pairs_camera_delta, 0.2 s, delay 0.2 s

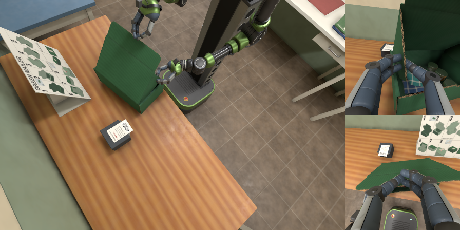R -151 -343 701, -53 71 46, -76 -64 12, 0, tips 0 -5 145, 12 5 146, -12 4 146. L -77 -190 855, -80 58 -15, -60 -78 19, 0, tips 0 8 144, 12 -9 147, -12 -7 145. Base. Camera 934, 12 -32 -94

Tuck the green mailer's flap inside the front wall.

R: position x=-11 y=+25 z=+12 rotation rx=+1.0 ry=-1.1 rz=-4.9 thumb thumb_x=+0 thumb_y=+3 thumb_z=-1 index index_x=+0 index_y=-1 index_z=-1 middle middle_x=+0 middle_y=-2 middle_z=-1 | L: position x=+0 y=+0 z=+0 rotation rx=-0.1 ry=+0.1 rz=+0.1 grip=+1 thumb thumb_x=+0 thumb_y=-9 thumb_z=-5 index index_x=+0 index_y=+10 index_z=-4 middle middle_x=+0 middle_y=+5 middle_z=-2 | base forward=+0 left=+0 turn_left=+0.0
